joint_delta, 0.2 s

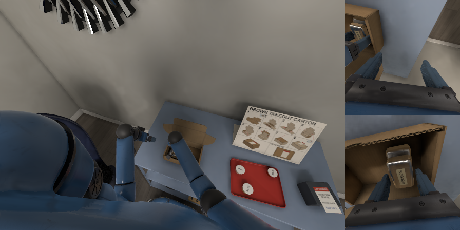R joints -45 21 69 -10 -79 45, 471 129 864, 24 1 -97, -3 100 0, 62. L joints 27 -11 122 18 -92 -24, 423 313 962, 42 -13 -90, 3 99 -13, 94. Torso joints 782. Base. Head 20 52. Camera 101 26 1701, 58 21 -79, 34 -94 0

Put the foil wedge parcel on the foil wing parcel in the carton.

R500499502500500500505 B500500500 E500500
